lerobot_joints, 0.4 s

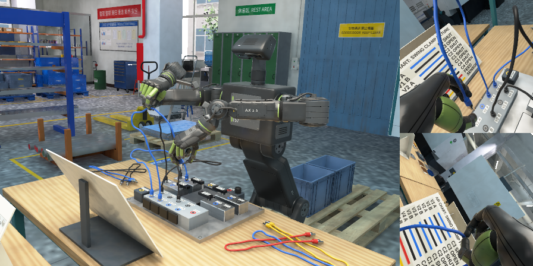R joints 89 28 -64 104 41 -75 34, 587 -38 402, 55 -2 -83, 72 51 47, 0, tips 18 36 107, 19 52 109, 7 45 63, -10 43 56, -22 42 51. L joints 101 42 -99 104 86 -49 40, 510 67 231, -11 -20 -97, -87 50 -1, 31, tips 15 -24 124, 24 -70 125, 6 -70 125, -10 -40 66, -21 -38 60. Torso joints 450. Base. Camera 1321 975 612, -68 -70 -23, -72 69 3
{"right_j1.pos": 89.4, "right_j2.pos": 28.1, "right_j3.pos": -63.6, "right_j4.pos": 104.1, "right_j5.pos": 40.9, "right_j6.pos": -74.5, "right_j7.pos": 34.3, "right_grip.pos": 0, "right_thumb_x.pos": 18.1, "right_thumb_y.pos": 36.2, "right_thumb_z.pos": 107.1, "right_index_x.pos": 18.9, "right_index_y.pos": 52.1, "right_index_z.pos": 108.6, "right_middle_x.pos": 6.9, "right_middle_y.pos": 44.6, "right_middle_z.pos": 62.9, "right_ring_x.pos": -10.1, "right_ring_y.pos": 42.8, "right_ring_z.pos": 55.8, "right_little_x.pos": -21.9, "right_little_y.pos": 42.0, "right_little_z.pos": 50.9, "left_j1.pos": 100.8, "left_j2.pos": 42.2, "left_j3.pos": -98.5, "left_j4.pos": 103.9, "left_j5.pos": 85.5, "left_j6.pos": -48.9, "left_j7.pos": 40.3, "left_grip.pos": 32, "left_thumb_x.pos": 14.9, "left_thumb_y.pos": -23.9, "left_thumb_z.pos": 123.9, "left_index_x.pos": 23.8, "left_index_y.pos": -70.2, "left_index_z.pos": 125.3, "left_middle_x.pos": 6.4, "left_middle_y.pos": -69.6, "left_middle_z.pos": 125.0, "left_ring_x.pos": -9.9, "left_ring_y.pos": -40.0, "left_ring_z.pos": 66.4, "left_little_x.pos": -21.4, "left_little_y.pos": -38.4, "left_little_z.pos": 59.5, "t1.pos": 450.0, "forward.pos": 0.0, "left.pos": 0.0, "turn_left.pos": 0.0}

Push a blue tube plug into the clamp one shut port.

{"right_j1.pos": 89.4, "right_j2.pos": 28.1, "right_j3.pos": -63.5, "right_j4.pos": 104.0, "right_j5.pos": 41.0, "right_j6.pos": -74.5, "right_j7.pos": 34.3, "right_grip.pos": 0, "right_thumb_x.pos": 18.0, "right_thumb_y.pos": 43.9, "right_thumb_z.pos": 103.4, "right_index_x.pos": 19.9, "right_index_y.pos": 44.8, "right_index_z.pos": 104.2, "right_middle_x.pos": 6.9, "right_middle_y.pos": 44.6, "right_middle_z.pos": 62.8, "right_ring_x.pos": -10.3, "right_ring_y.pos": 43.0, "right_ring_z.pos": 55.4, "right_little_x.pos": -21.4, "right_little_y.pos": 41.8, "right_little_z.pos": 51.4, "left_j1.pos": 100.7, "left_j2.pos": 41.9, "left_j3.pos": -98.4, "left_j4.pos": 103.3, "left_j5.pos": 85.8, "left_j6.pos": -49.0, "left_j7.pos": 39.9, "left_grip.pos": 26, "left_thumb_x.pos": 14.9, "left_thumb_y.pos": -27.9, "left_thumb_z.pos": 123.9, "left_index_x.pos": 23.8, "left_index_y.pos": -65.2, "left_index_z.pos": 125.3, "left_middle_x.pos": 6.4, "left_middle_y.pos": -65.6, "left_middle_z.pos": 125.0, "left_ring_x.pos": -9.8, "left_ring_y.pos": -40.1, "left_ring_z.pos": 66.6, "left_little_x.pos": -21.2, "left_little_y.pos": -38.9, "left_little_z.pos": 59.1, "t1.pos": 450.0, "forward.pos": 0.0, "left.pos": 0.1, "turn_left.pos": 0.0}
